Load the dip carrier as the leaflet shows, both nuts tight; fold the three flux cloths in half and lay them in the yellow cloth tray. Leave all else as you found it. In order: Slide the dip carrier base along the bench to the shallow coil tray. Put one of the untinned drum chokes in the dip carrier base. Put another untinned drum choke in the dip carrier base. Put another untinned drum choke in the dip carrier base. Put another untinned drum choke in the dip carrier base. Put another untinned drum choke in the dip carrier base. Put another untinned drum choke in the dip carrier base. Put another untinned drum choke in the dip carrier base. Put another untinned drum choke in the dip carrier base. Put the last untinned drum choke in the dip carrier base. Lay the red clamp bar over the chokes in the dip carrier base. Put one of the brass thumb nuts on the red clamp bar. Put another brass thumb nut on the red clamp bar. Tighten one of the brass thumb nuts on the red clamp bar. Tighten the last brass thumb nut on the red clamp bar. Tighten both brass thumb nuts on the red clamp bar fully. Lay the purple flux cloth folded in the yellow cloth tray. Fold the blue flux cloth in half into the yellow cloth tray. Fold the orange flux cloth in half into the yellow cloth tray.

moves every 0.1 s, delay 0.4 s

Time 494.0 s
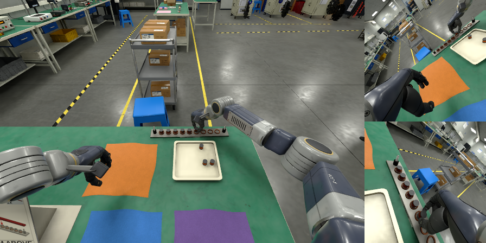C543 R518640392500600500443500582007t515531624i515561625m506545562r490543556l478541551e578583307 L438606311500600500501500400042t515482625i523425625m506425625r490460566l479461560e371551242 E500543

R501501499
R501501499
hold
hold
Rt501506499i501495499
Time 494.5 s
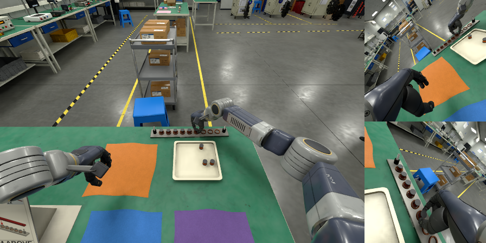C543 R518642392500600500443500582007t515531624i515561625m506545562r490543556l478541551e578584307 L438606311500600500501500400042t515482625i523425625m506425625r490460566l479461560e371551242 E500543

Rt500502500i500498500
Rt500499500i500501500
Rt500498500i500502500
Rt500496500i500503500
Ri500503500
hold
Ri500502500m500500501r500499501l500500501
Rm500499505r500498504l500500503
Rm500498507r500499503l500499503
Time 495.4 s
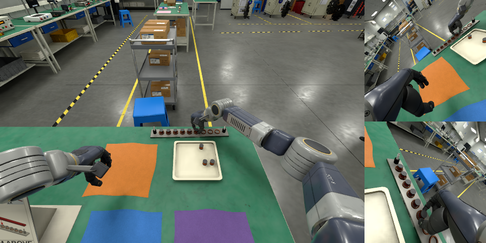C543 R518643392500600500443500582012t515528624i515565626m506545562r490543556l478541551e578584307 L438606311500600500501500400042t515482625i523425625m506425625r490460566l479461560e371551242 E500543

Rt500499500m500499508r500498506l501498505
Rr500499504l500499503
Rm500500505r500500504l500500503
R501494499m500500502r500500502l500500502
R501489498m500500502r500500502
R501484494r500500502l501500501
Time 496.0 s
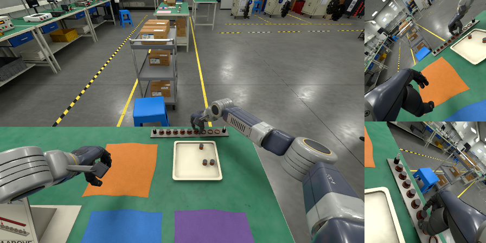C543 R518643392500600500443500582014t515526624i515567626m506543570r490541561l478540556e578584307 L438606311500600500501500400042t515482625i523425625m506425625r490460566l479461560e371551242 E500543

R502483488500499500500r500500502l501500501
R505488478500495500500
R506494469500490500500e523502487
R507499465500487500500l500499501e523505485
R506501465500486500500e521508483
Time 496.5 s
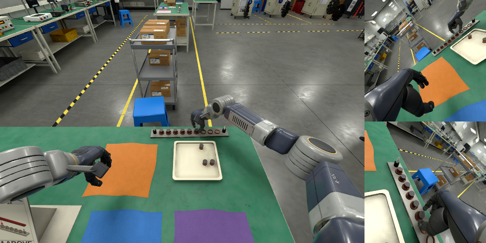C543 R518638390500600500443500582014t515526624i515567626m506543574r490541565l478540558e580582307 L438606311500600500501500400042t515482625i523425625m506425625r490460566l479461560e371551242 E500543

R505504469500488500500e516509485
R504505476500492500500e512507488
R503506482
R502505488
R501503494
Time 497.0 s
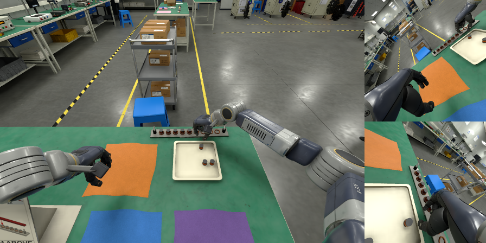C543 R521636374500600501427500569014t515526624i515567626m506543574r490541566l479539560e592584300 L438607311500600500500500400042t515482625i523425625m506425625r490460566l479461560e371551242 E500543

hold
hold
hold
R501502498500499501500
R501504498
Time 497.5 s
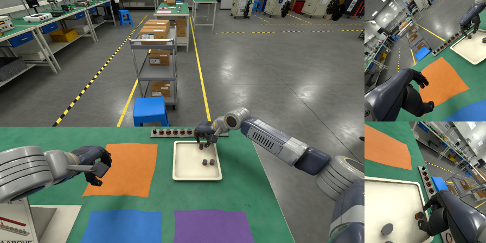C543 R522639367500600500424500565014t515526624i515567626m506543574r490541566l479539560e596587295 L438606311500600500501500400042t515482625i523425625m506425625r490460566l479461560e371551242 E500543

R501505499
R501506499
R500506499
R500505499
R500505499
R501505499
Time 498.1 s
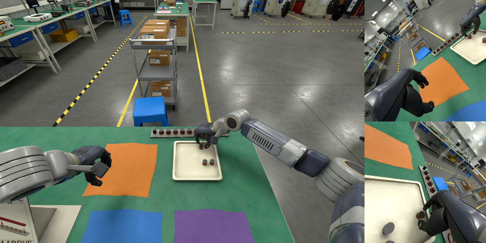C543 R522641367499600500423499564014t515526624i515567626m506543574r490541566l479539560e596588294 L438606311500600500501500400042t515482625i523425625m506425625r490460566l479461560e371551242 E500543

hold
hold
hold
R500499499499500500500t500505500i500494500
hold
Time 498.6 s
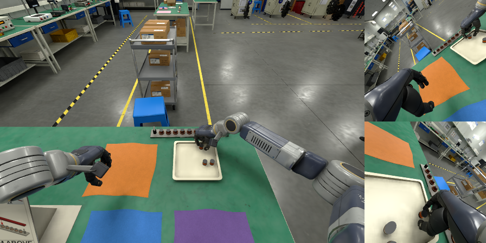C543 R522644367500600500423500564014t515526624i515567626m506543574r490541566l479539560e595590294 L438606311500600500501500400042t515482625i523425625m506425625r490460566l479461560e371551242 E500543

Rt500505500i500494500
Rt500504500i500494500
Rt500502499i500496499
Rt501506498i501492497m500500498r500500498l500501498
R500500499t501508497i501491496m500500497r500500497l501500497
Rt501509498i501493498m500500497l501501497
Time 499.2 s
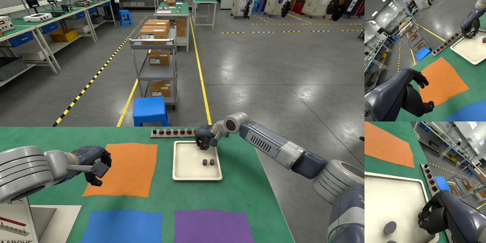C543 R522644366500600499423500564008t515530624i515563626m506543574r490541566l479539560e595590294 L438606311500600500501500400042t515482625i523425625m506425625r490460566l479461560e371551242 E500543

Rt501510498i501492498m500500497r500500497l501501497
Rm500500497r500500497
Rm500500497l500500498
Rm500500497r500500497l500500498
hold
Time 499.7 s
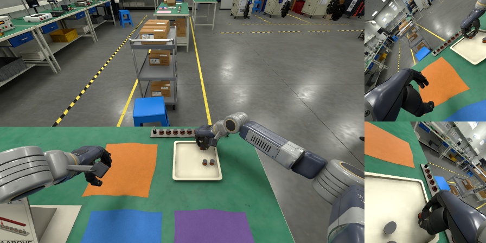C543 R522644366500600499423500564007t515530624i516560625m506543571r490541563l479539557e595590294 L438606311500600500501500400042t515482625i523425625m506425625r490460566l479461560e371551242 E500543

R500495499m500500497r500501497l500501498
R500490499
R501484499m500500497r500501498l500501498
R501481501e502489504
R502483510500501500500e497487509
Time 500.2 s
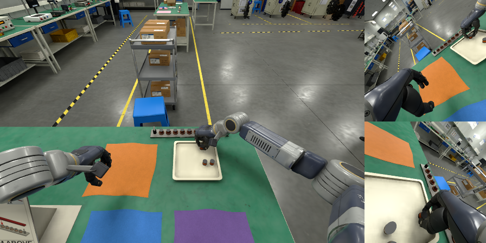C543 R522644366500600499423500564006t515531624i515561626m507544567r490541559l479540554e595590294 L438606311500600500501500400042t515482625i523425625m506425625r490460566l479461560e371551242 E500543

R504487521500502499500m500501499r499501499
R505493527500506499500
R505497529501509500500
R505499529501510500500
R506499528501510500500
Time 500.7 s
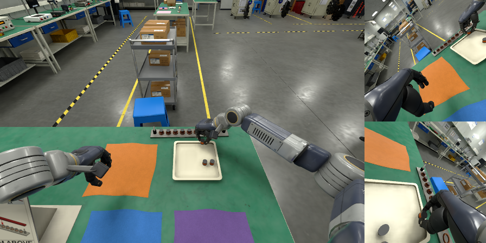C543 R522636370500600499424500565006t515531624i515561626m507544564r490542557l478541551e596586296 L438607311500600500501500400042t515482625i523425625m506425625r490460566l479461560e371551242 E500543

R505501524501508500500e487494510
R504502519501506500500
R503503514
R502504509501501500500
R501505504
